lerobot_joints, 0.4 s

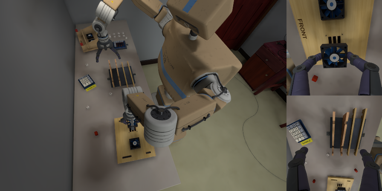R joints 130 20 -128 94 -65 34 -21, 429 -231 212, 0 1 -100, -100 -1 0, 126, tips 0 -74 146, 0 74 147. L joints 111 22 -121 112 -61 8 -8, 356 192 82, 0 0 -100, 100 -9 0, 56, tips 0 37 146, 0 -35 147. Torso joints 487. Base. Camera 390 469 841, -16 -50 -85, -97 24 4
{"right_j1.pos": 129.5, "right_j2.pos": 20.4, "right_j3.pos": -127.6, "right_j4.pos": 93.6, "right_j5.pos": -65.0, "right_j6.pos": 33.8, "right_j7.pos": -21.5, "right_grip.pos": 100, "right_thumb_x.pos": 0.0, "right_thumb_y.pos": -74.4, "right_thumb_z.pos": 146.1, "right_index_x.pos": 0.0, "right_index_y.pos": 73.7, "right_index_z.pos": 146.7, "left_j1.pos": 110.6, "left_j2.pos": 21.7, "left_j3.pos": -121.2, "left_j4.pos": 112.3, "left_j5.pos": -61.3, "left_j6.pos": 7.7, "left_j7.pos": -7.7, "left_grip.pos": 44, "left_thumb_x.pos": 0.0, "left_thumb_y.pos": 36.9, "left_thumb_z.pos": 146.0, "left_index_x.pos": 0.0, "left_index_y.pos": -35.3, "left_index_z.pos": 146.5, "t1.pos": 487.2, "forward.pos": 0.0, "left.pos": 0.0, "turn_left.pos": 0.0}

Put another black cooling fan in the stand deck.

{"right_j1.pos": 129.7, "right_j2.pos": 20.4, "right_j3.pos": -127.6, "right_j4.pos": 93.6, "right_j5.pos": -65.1, "right_j6.pos": 34.0, "right_j7.pos": -21.5, "right_grip.pos": 100, "right_thumb_x.pos": 0.0, "right_thumb_y.pos": -74.4, "right_thumb_z.pos": 146.1, "right_index_x.pos": 0.0, "right_index_y.pos": 73.6, "right_index_z.pos": 146.8, "left_j1.pos": 108.4, "left_j2.pos": 24.5, "left_j3.pos": -124.2, "left_j4.pos": 111.2, "left_j5.pos": -59.4, "left_j6.pos": 5.1, "left_j7.pos": -10.5, "left_grip.pos": 32, "left_thumb_x.pos": 0.0, "left_thumb_y.pos": 30.8, "left_thumb_z.pos": 145.0, "left_index_x.pos": 0.0, "left_index_y.pos": -26.8, "left_index_z.pos": 145.3, "t1.pos": 486.0, "forward.pos": 0.1, "left.pos": 0.1, "turn_left.pos": 0.0}
